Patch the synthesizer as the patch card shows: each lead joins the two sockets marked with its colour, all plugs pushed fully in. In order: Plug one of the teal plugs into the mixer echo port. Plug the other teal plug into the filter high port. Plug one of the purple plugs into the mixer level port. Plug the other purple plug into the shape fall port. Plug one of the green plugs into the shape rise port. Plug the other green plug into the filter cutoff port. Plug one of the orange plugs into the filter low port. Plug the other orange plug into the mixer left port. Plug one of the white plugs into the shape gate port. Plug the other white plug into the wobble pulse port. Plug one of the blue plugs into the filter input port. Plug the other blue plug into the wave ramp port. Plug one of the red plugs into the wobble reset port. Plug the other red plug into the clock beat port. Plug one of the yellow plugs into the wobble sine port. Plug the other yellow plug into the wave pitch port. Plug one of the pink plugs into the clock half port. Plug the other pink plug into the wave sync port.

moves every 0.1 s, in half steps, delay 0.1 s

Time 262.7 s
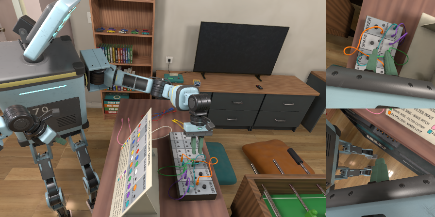C534 R408654400533585541578500438000e328621332 L545657399505594467401500484017e504626481

L490488526526494504500
L492492519520496504500
L496496509510498502500
hold
hold
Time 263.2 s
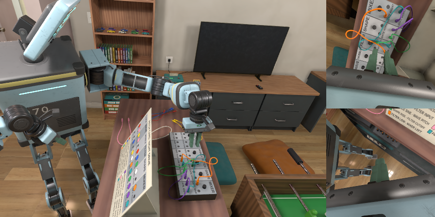C534 R407654400533585541578500438000e328621332 L542654405503599488402500480017e504622476

hold
L497494512506490501529
L495488523511480505500
L492482537517470506500
L487480548523460509500e503474505
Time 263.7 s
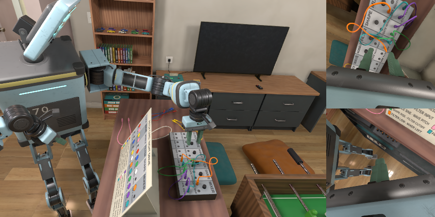C534 R407654400533585541578500438000e328621332 L541652410501600496406500467046e504620476

L484480554526454512500e504460511
L482480555526454514500e503458513
L473484556525452518500e502462517
L469486555522452521500e503456521
L466492552520452523500e502456527
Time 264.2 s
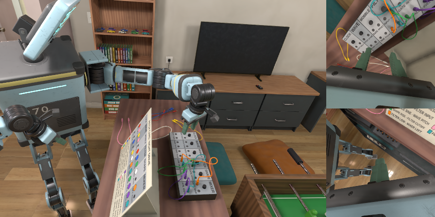C534 R407654400533585541578500438000e328621332 L536647424486598515426500432046e505612479

L460496551520452523500e498464534
L453502547517454524500e497480540
L449510546514452528500e497498549
L443518545510452529500e497514561
L436524541508452528500e492522572
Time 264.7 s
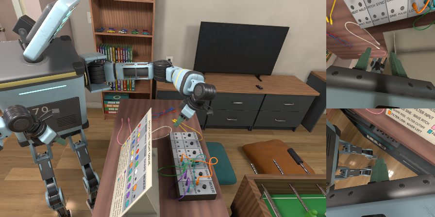C534 R407654400532585541578500438000e328621332 L524648437456588517464500407046e504604490

L428532539506452528500e486524583
L422542536504452530500e481524586
L415552534499454531500
L409560531498454528500
L410564529496456528500
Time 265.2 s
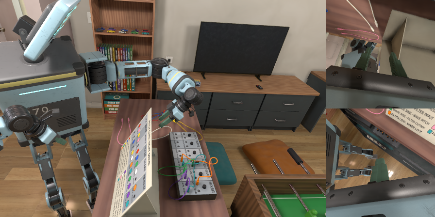C534 R408654400533585541578500438000e328621332 L502659447431572494509500400046e500611513

L410564527492456527500
L412566526490456525500
L417570524491458523500
L434574520490468518500
L456576515491478512500
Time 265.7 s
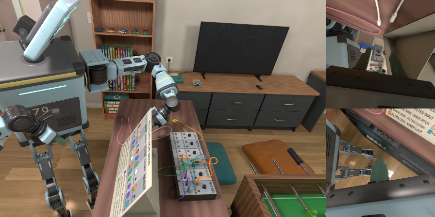C534 R407654400533585541578500438000e328621332 L478677455425553460547501412046e488612535

L478566507495488505500
L493552503
L498528502
L500510500
L500502500500498500500
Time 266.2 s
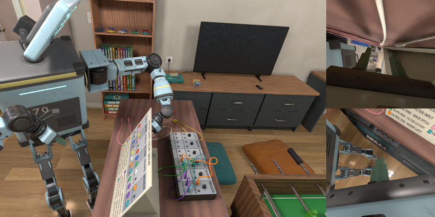C534 R408654400533585541578500438000e328621332 L474690456426548453554500416046e488613534

hold
hold
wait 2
L500498500
hold
L500498500
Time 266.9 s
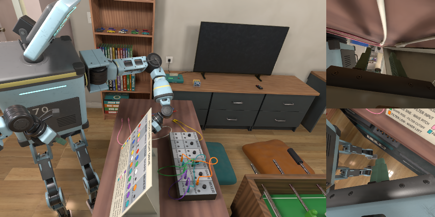C534 R407654400533585541578500438000e328621332 L474690456427548452555500416046e488612534

hold
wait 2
L500502500500500500472
L500506500
L500510500
L498510500
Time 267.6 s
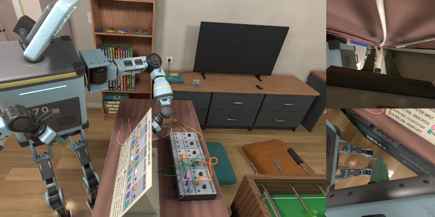C534 R407654400533585541578500438000e328621332 L474691456427548452555500416018e488613534

L498510502500498498500
L500510502
L500510500
L500510500
L500510500
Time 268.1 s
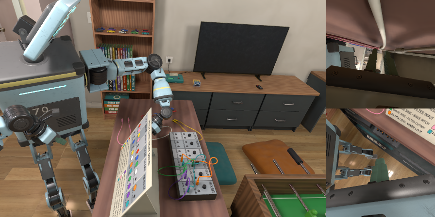C534 R407654400533585541578500438000e328621332 L474694456427549452555500417018e489613533

L500510500
L500510500
L500510500
L500510500
L500500500
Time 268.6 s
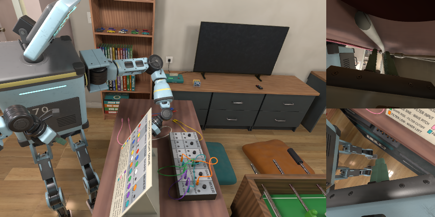C534 R407654400533585541578500438000e328621332 L474696456427549452555500417018e490614532

hold
hold
hold
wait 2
L500500500500500500482
hold
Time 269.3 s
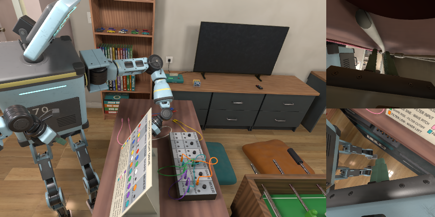C534 R407654400533585541578500438000e328621332 L473696456427549452555500417018e490614532

hold
hold
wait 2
L503484505506504491500
L507466514513508480500
L512446521519514469500
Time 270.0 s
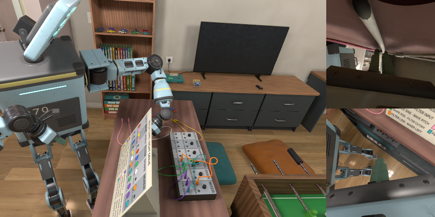C534 R408654400532585541578500438000e328621332 L474695457428552454554500416008e489613533

L514432528523518460500
L517422534523524454500
L520418539521530453500
L521416542518536455500e474490523
L520418541515542458500e482498516
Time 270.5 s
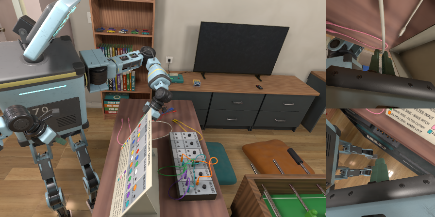C534 R407654400533585541578500438000e328621332 L478675465448582478537499407008e479605545

L518420541509546461500e482498515
L518420541506548464500e482496516
L518420539502548466500e480500516
L516422536498550465500e475504519
L517422533496550464500e468494526
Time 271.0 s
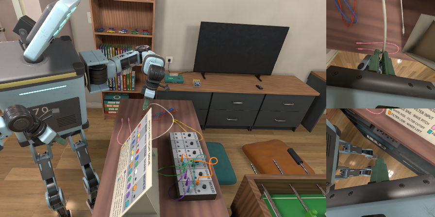C534 R407654400533585541578500438000e328621332 L484653476479598500495499400008e473605550

L516422530491548465500e455478529
L515422526487548466500e437468535
L516422522485548466500e433480534
L515424518481546467500
L513424513476546468500
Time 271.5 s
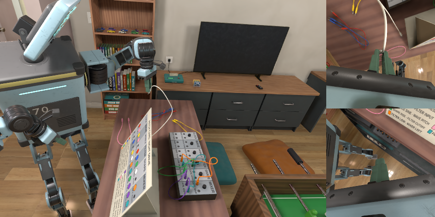C534 R407654400532585541578500438000e328621332 L488631484513599492450500414008e459600558

L512424511474546472500
L511426507473548474500e486552507
L512430501472548477500e504550499
L518440494471548481500e516546493
L531462480472552486500
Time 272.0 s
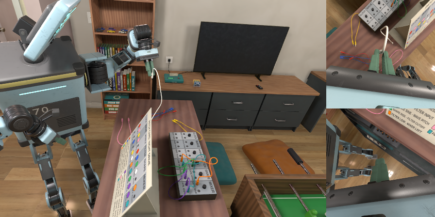C534 R407654400533585541578500438000e328621332 L491609486527587459417500444009e452613562

L544488467477554491500
L553516454487548495500
L559538446497540497500
L558548441502532498500
L555550436504526499500
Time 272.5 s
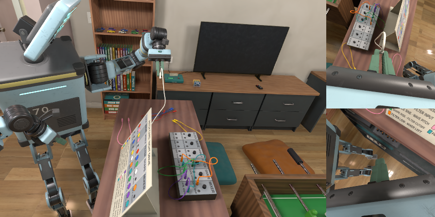C534 R408654400533585541578500438000e328621332 L504608476508577436401500487009e462618556

L554548434506520499500
L552546432508516500500
L549544427510512500500
L547544426511508498500
L546544424511508498500
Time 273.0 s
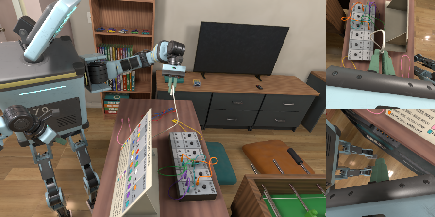C534 R408654400533585541578500438000e328621332 L520623456495581442400499508009e481611542

L546542424511508498500
L544542424511504498500
L542542421509500498500
L539542418507496497500
L535542418507492497500
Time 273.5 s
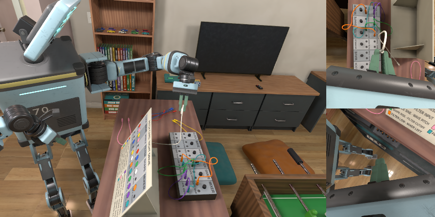C534 R408654400533585541578500438000e328621332 L531634437493586449401499512009e493609527

L531542417506490499500e532494431
L531542417504488499500
L531538417504488499500
L529542416504488499500
L528538422504488499500
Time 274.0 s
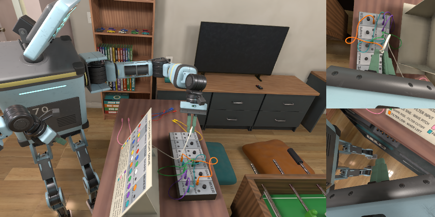C534 R407654400533585541578500438000e328621332 L539646414498589454400499504009e502608506

L523534431502490498500
L518526449502492498500
L514518464502494498500
L508510481500496500500
hold
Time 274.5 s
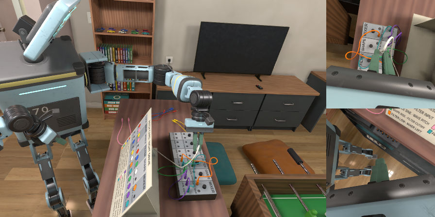C534 R407654400533585541578500438000e328621332 L545654396502590457400500496009e505610487

hold
hold
hold
L498508498498492500500
L499518496496482499500
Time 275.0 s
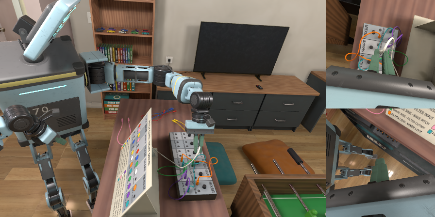C534 R407654400533585541578500438000e328621332 L545655396502590456400500495009e505610487

L499532496496472499500
L501540496494468499500
L499544496494476499500e499506512
L497546497496484499500
L498548502
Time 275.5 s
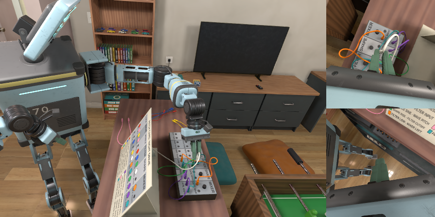C534 R407654400533585541578500438000e328621332 L545664395513588454404500473009e505612490

L497550503
L498544508
L498538510500500500500
L498528510
L498520508
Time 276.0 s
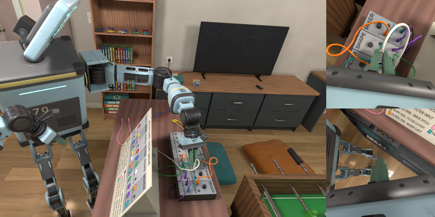C534 R408654400533585541578500438000e328621332 L544677397515588454405500469009e504616492

L499510504
hold
hold
hold
hold
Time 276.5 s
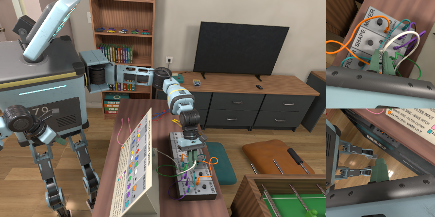C534 R407654400533585541578500438000e328621332 L544678397515588454405500469009e504617492

hold
L502504502
L502508500
L504512501
L502514500
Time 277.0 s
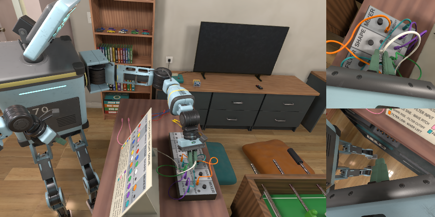C534 R407654400533585541578500438000e328621332 L544679397515588454405500470009e504617492

L503514503
L507512504
L511510505
L511506505
L511504505
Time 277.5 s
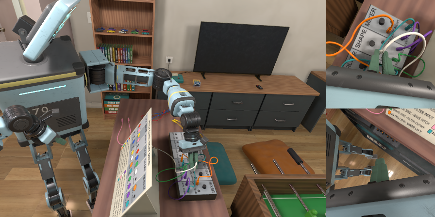C534 R407654400533585541578500438000e328621332 L546681397515587454405500470009e504618491

L514504503
L514502503
L512502503
L512502501
L510502500
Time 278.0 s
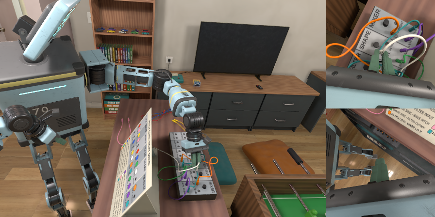C534 R407654400533585541578500438000e328621332 L549681398515588454405500470009e504618490

hold
hold
L496500499
L490498500
L486498499
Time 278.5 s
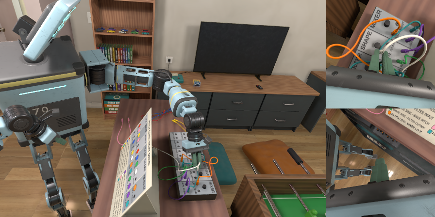C534 R408654400533585541578500438000e328621332 L549681398515588454405500469009e504618490

L486498499
L490500500
hold
hold
hold
